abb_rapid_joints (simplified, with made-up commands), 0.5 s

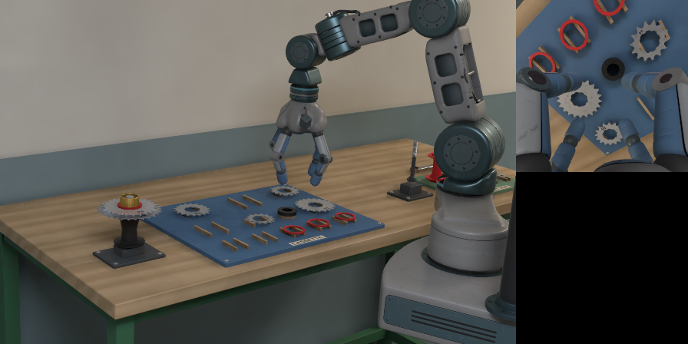R joints 71 -70 12 107 0 61 16, 472 -161 91, 0 0 -100, 96 -28 0, 74, tips 0 -47 157, 46 0 158, 0 46 158, -47 0 158. Torso joints 507. Base. Camera -258 1447 605, 44 -85 -28, -88 -47 5
MoveAbsJ [71.0,-70.1,11.6,107.2,-0.4,61.0,15.8], v10, fine, tool0;
g_MoveTo 74.0;
Set_thumb [0.0,-46.6,157.3];
Set_index [46.2,0.0,157.7];
Set_middle [0.0,46.4,158.0];
Set_ring [-46.8,0.0,157.7];
Set_torso [506.8];
Set_base [0.0,0.0,0.0];

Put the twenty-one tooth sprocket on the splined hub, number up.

MoveAbsJ [79.3,-71.5,16.0,108.6,0.5,55.5,6.4], v150, fine, tool0;
g_MoveTo 74.1;
Set_thumb [0.0,-46.8,157.6];
Set_index [46.6,0.0,157.6];
Set_middle [0.0,46.5,157.9];
Set_ring [-46.4,0.0,157.9];
Set_base [0.1,0.0,0.0];
